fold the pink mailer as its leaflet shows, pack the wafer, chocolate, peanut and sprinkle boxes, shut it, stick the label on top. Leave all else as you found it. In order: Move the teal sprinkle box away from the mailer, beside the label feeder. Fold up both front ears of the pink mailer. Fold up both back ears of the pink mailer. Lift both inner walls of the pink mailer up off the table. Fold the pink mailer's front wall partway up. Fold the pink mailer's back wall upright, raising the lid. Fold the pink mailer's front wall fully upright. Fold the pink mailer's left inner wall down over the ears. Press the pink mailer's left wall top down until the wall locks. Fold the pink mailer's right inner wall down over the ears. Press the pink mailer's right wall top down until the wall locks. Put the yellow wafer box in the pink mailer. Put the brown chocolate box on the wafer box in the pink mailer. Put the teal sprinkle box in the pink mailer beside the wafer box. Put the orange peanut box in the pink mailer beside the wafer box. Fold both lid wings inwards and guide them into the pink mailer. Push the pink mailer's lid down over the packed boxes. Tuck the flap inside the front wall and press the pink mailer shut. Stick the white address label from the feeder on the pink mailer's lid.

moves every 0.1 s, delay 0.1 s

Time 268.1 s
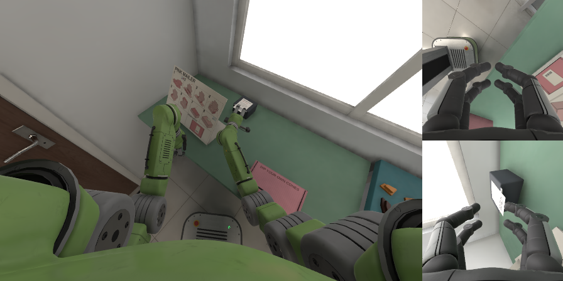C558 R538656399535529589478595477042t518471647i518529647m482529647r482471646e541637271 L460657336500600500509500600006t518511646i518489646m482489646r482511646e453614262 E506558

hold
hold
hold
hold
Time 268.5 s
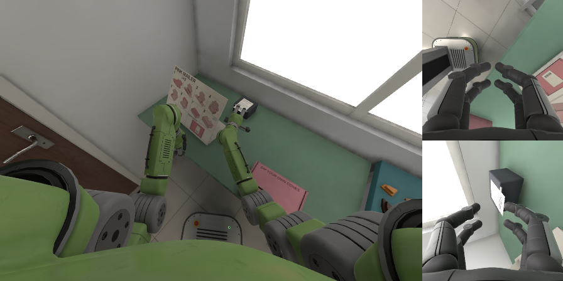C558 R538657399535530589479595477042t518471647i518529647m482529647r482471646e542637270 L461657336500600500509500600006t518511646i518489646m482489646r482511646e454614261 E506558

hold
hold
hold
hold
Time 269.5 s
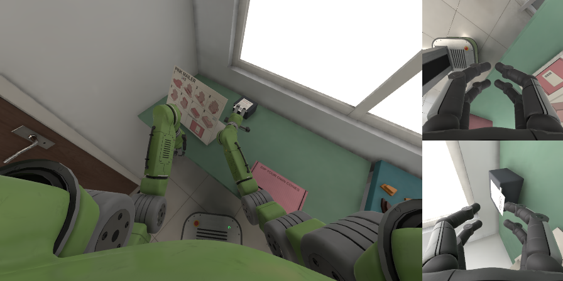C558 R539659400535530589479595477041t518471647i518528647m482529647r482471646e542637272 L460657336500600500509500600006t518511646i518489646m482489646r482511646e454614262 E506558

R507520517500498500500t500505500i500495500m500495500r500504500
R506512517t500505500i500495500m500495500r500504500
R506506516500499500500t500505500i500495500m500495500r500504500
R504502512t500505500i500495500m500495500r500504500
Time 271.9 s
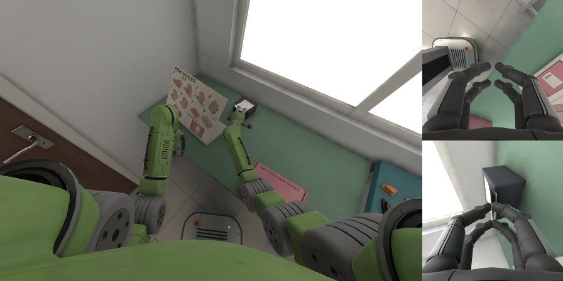C558 R542664409531530590480595476000t518492646i518504646m482503646r482495645e542634279 L459657335501600500508500600006t518511646i518489646m482489646r482511646e454614261 E506558

R497477489
R497477487
R494480483499500500500
R489483478498500501500
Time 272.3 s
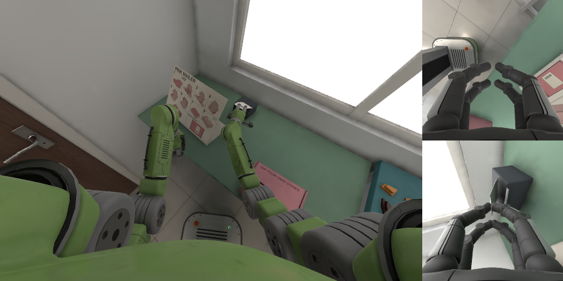C558 R541655405531530590480595476000t518492646i518504647m482503646r482495645e542636274 L459657335500600500508500600006t518511646i518489646m482489646r482511646e454614261 E506558

R483487471496499502500
R479490465495499503500
R475493461494499503500
R473495459495498503500
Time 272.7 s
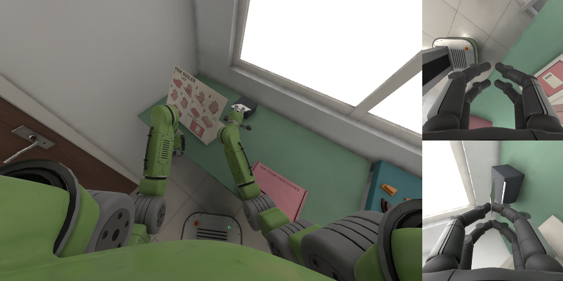C558 R534649392529536589477593470000t518492646i518504647m482503646r482495645e543638265 L459657335500600500508500600006t518511646i518489646m482489646r482511646e454614261 E506558

R470499462499497501500
R467503467503496498500
R463508471507496496500
R462511476509496496500
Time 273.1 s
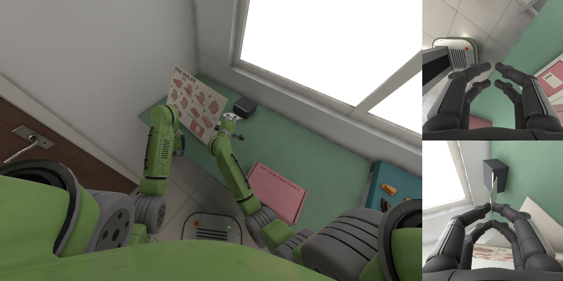C558 R521649376525538589478592467000t518492646i518504647m482503646r482495645e544639255 L459657335500600500508500600006t518511646i518489646m482489646r482511646e454614261 E506558

R475507486507497498500
R492502495
hold
R501500499
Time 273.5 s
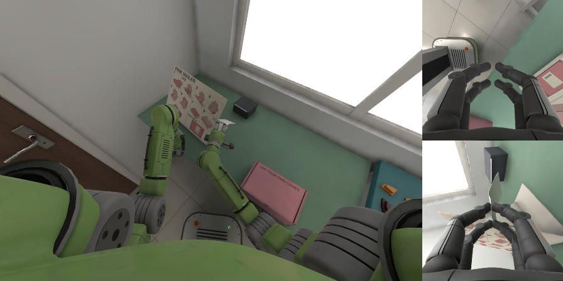C558 R511651370523529593482595475000t518492646i518504647m482504646r482494646e544641251 L459657336500600500508500600006t518511646i518489646m482489646r482511646e454614261 E506558

hold
B496497500
B490491500
B482485500
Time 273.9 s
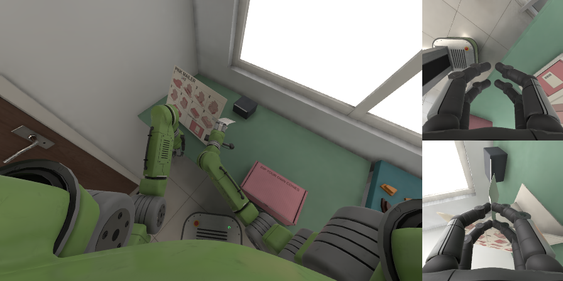C558 R511652369522529593482595475000t518492646i518504647m482504646r482494646e545641250 L459657335501600500508500600006t518511646i518489646m482489646r482511646e454614260 E506558

B475479499
B469473499
B464468499
B459464499
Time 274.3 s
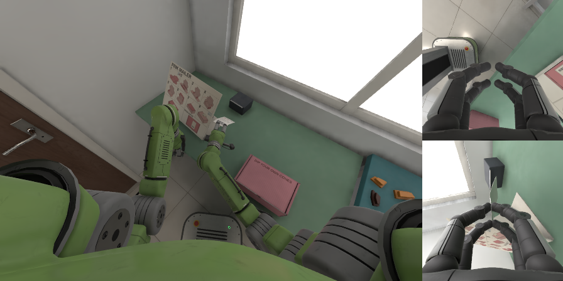C558 R511651369522529593482595475000t518492646i518504647m482503646r482495645e546641250 L460657335501600500508500600006t518511646i518489646m482489646r482511646e455614260 E506558

B454461499
B451458499
B450456499
B449455499
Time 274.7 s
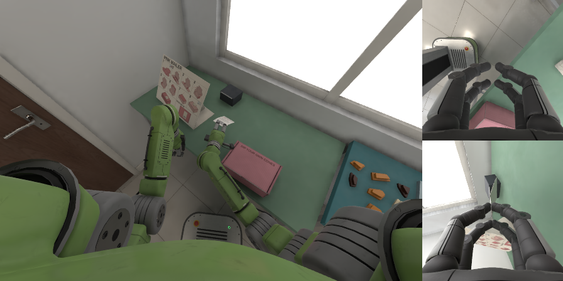C558 R511651369522529593482595475000t518492646i518504647m482503646r482495645e545641250 L459657335501600500508500600006t518511646i518489646m482489646r482511646e454614260 E506558

B449456499
B449456499
B452458499
B455461499
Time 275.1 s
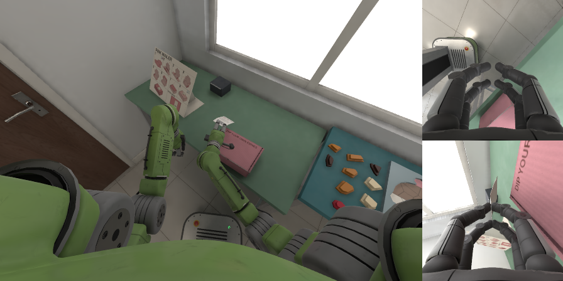C558 R510651370522529593482595475000t518492646i518504647m482503646r482495645e544641251 L459657336500600500508500600006t518511646i518489646m482489646r482511646e453614261 E506558

B459465499
B464469500
B470474500
B476479499
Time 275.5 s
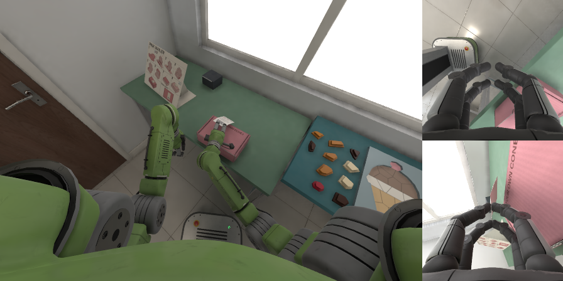C558 R510651370522529593482595475000t518492646i518504647m482503646r482495645e544641252 L459657336500600500508500600006t518511646i518489646m482489646r482511646e453614262 E506558

B483485499
B490491500
hold
hold
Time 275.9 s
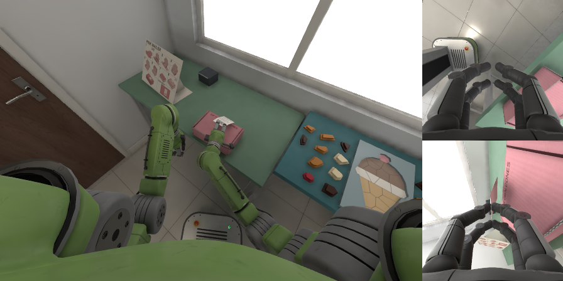C558 R510651370522529593482595475000t518492646i518504647m482503646r482495645e543641252 L459657336500600500508500600006t518511646i518489646m482489646r482511646e453614262 E506558

L508500521500504499500 B500500500
L518498539500508497500
L523496545500509497500
L523496545501509497500
